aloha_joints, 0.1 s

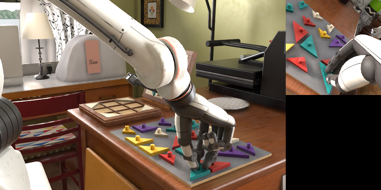R joints 30 -5 133 41 37 -88, 501 -131 39, 2 1 -100, 98 17 2, 1, tips 21 57 176, 33 76 177, 9 83 178, -14 57 91, -30 56 82. Torso joints 370. Camera 89 -664 371, 44 87 -24, 89 -45 0
[0.523, -0.091, 2.317, 0.708, 0.638, -1.535, 0.01, 0.021, 0.057, 0.176, 0.033, 0.076, 0.177, 0.009, 0.083, 0.178, -0.014, 0.057, 0.091, -0.030, 0.056, 0.082, 0.370]

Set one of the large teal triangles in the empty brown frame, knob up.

[0.523, -0.090, 2.319, 0.715, 0.635, -1.541, 0.00, 0.022, 0.065, 0.173, 0.033, 0.074, 0.177, 0.009, 0.080, 0.176, -0.014, 0.057, 0.087, -0.029, 0.057, 0.078, 0.370]
